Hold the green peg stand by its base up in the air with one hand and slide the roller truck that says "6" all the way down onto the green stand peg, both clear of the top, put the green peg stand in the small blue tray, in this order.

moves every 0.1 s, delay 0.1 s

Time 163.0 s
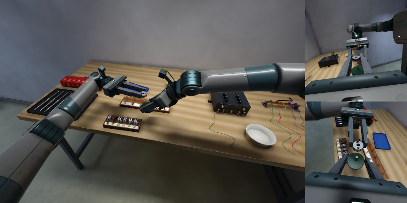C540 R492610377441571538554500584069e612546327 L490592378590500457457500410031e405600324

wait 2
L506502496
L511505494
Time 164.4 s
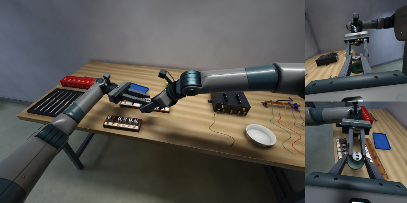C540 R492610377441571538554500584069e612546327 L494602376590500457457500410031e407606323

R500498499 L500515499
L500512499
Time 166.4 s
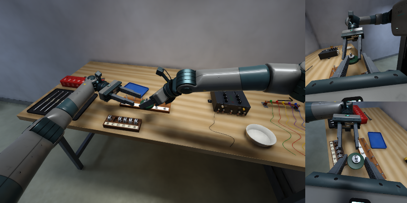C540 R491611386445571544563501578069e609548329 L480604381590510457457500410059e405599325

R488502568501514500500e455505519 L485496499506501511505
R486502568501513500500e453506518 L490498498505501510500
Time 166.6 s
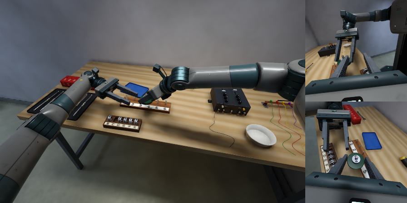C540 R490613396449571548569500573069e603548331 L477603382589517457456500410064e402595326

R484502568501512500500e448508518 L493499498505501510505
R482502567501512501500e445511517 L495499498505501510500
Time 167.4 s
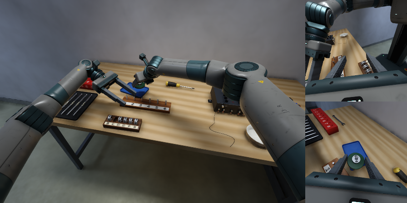C540 R476618440465572560587501550069e561556341 L473604382580543459454500411080e398586328

R485526527502515500500 L492502505506501512500
R492520513502511500500
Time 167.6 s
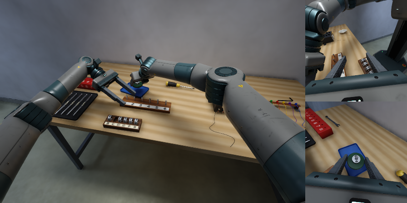C540 R474622446470572563590501543069e551560340 L472605383577549460454500411080e399583328

R497511504 L497499501
L500499499501500502500
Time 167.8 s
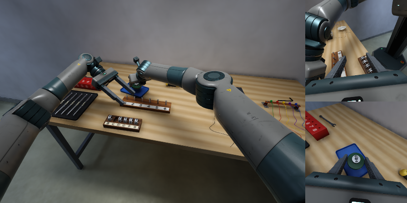C540 R473626447473571565592500538069e546562339 L471605384575552460454500411080e398582329

hold
R501498498
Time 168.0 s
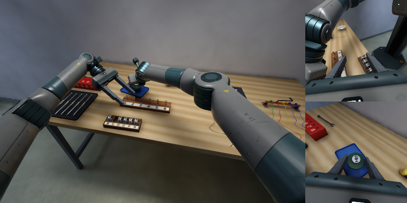C540 R473626448473571565593500538069e546562339 L471605384575553461453500411080e398581329

hold
hold
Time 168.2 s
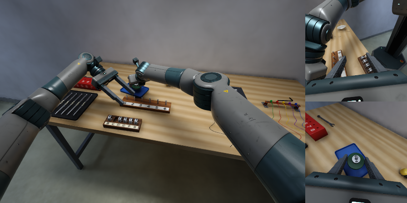C540 R472626448473571565593500538069e546563339 L471605384575553461454500411080e398581329

hold
hold
R502496497 L503498498
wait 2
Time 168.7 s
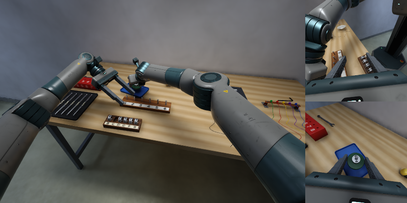C540 R472626448473571565593500538069e546562339 L471605384575553461454500411080e398581329

hold
hold
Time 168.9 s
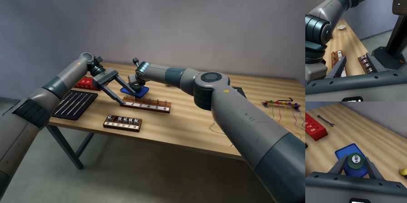C540 R473626447473571565593500538069e546562339 L471605384575553461454500411080e398581329

R502504496
R503511495
R503518495
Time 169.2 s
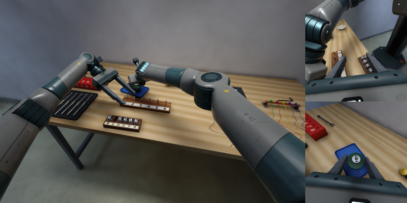C540 R473626447473571565593500538069e546563339 L471605384575553461454500411080e398581329

R503519496
R502517497
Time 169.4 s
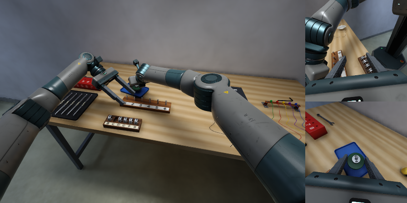C540 R473630447473571565593500538069e546565339 L471605384575553461454500411080e398581329

R501512497
R501507497
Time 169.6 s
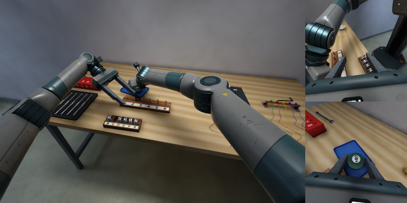C540 R473632447473571565593500538069e546566339 L471605384575553461454500411080e398581329

hold
hold
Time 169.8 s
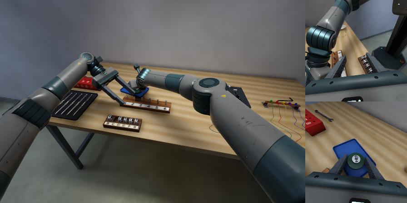C540 R473634447473571565593500538069e546567339 L471605384575553461454500411080e398581329

hold
R501499498500500500511
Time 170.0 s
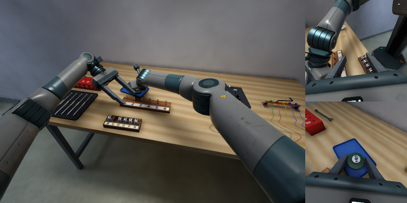C540 R473634447473571565593500538069e546568339 L471605384575553461454500411080e398581329

hold
hold
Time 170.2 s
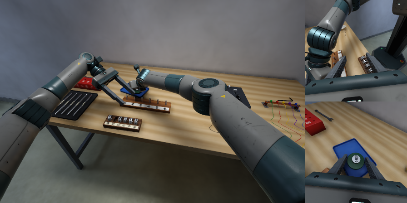C540 R473634447473571565593500538080e545568339 L471605384575553461454500411080e398581329

hold
R502496497
